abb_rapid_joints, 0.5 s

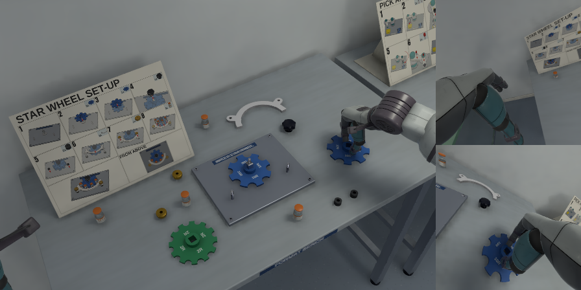R joints 141 102 -102 104 62 -65 44, 583 -761 27, 1 -1 -100, 79 -61 1, 15, tips 22 31 153, 23 80 155, 9 54 90. L joints 142 43 -76 102 75 -93 57, 777 144 314, 0 1 -100, -100 -1 0, 119, tips 22 14 152, 30 -130 154, 6 -130 154. Torso joints 290. Camera 267 107 946, 49 -49 -72, -75 -66 -6
T_ROB_R: MoveAbsJ [141.0,102.2,-102.1,104.0,62.3,-65.1,44.4], vmax, fine, tool0;
T_ROB_R: g_MoveTo 15.4;
T_ROB_R: Set_thumb [21.6,31.2,153.0];
T_ROB_R: Set_index [23.2,79.9,154.7];
T_ROB_R: Set_middle [8.7,54.2,90.2];
T_ROB_L: MoveAbsJ [142.3,43.0,-75.8,101.9,75.1,-93.4,56.8], vmax, fine, tool0;
T_ROB_L: g_MoveTo 119.0;
T_ROB_L: Set_thumb [21.5,13.5,151.9];
T_ROB_L: Set_index [29.9,-129.7,153.6];
T_ROB_L: Set_middle [5.8,-130.2,154.5];
Set_torso [289.5];

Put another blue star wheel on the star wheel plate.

T_ROB_R: MoveAbsJ [141.0,101.9,-100.7,104.2,62.9,-66.8,44.1], vmax, fine, tool0;
T_ROB_R: g_MoveTo 0.4;
T_ROB_R: Set_thumb [23.3,48.1,149.1];
T_ROB_R: Set_index [26.0,64.6,150.0];
T_ROB_R: Set_middle [8.8,54.2,84.0];
T_ROB_L: MoveAbsJ [142.3,43.1,-75.8,101.9,75.2,-93.4,56.7], vmax, fine, tool0;
